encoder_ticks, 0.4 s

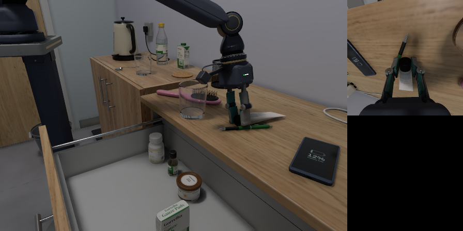R joints -58 83 18 34 -35 55 -28, 437 563 821, 26 10 -96, -93 -25 -27, 29. Camera 896 277 1069, -88 22 -42, 24 97 0
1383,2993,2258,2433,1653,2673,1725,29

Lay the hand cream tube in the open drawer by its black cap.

1388,2946,2259,2469,1657,2686,1727,0
